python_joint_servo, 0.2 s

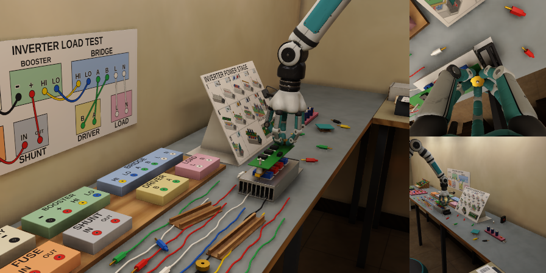R joints 3 35 112 0 33 170, 549 -28 108, 0 0 -100, -99 -12 0, 23, tips 0 -20 146, 18 -6 146, 11 15 146, -11 16 146, -18 -6 145. Torso joints 745. Base. Camera 168 1255 523, 43 -85 -30, -89 -46 5
arm.servo_j([0.058, 0.612, 1.955, 0.000, 0.571, 2.961])
arm.gripper.move(0.023)
arm.move_thumb(0.000, -0.020, 0.146)
arm.move_index(0.018, -0.006, 0.146)
arm.move_middle(0.011, 0.015, 0.146)
arm.move_ring(-0.011, 0.016, 0.146)
arm.move_little(-0.018, -0.006, 0.145)
torso.move(0.745)
base.move(0.000, 0.000, 0.000)

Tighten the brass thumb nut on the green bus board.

arm.servo_j([0.057, 0.610, 1.955, -0.001, 0.574, 2.887])
arm.gripper.move(0.021)
arm.move_middle(0.012, 0.015, 0.146)
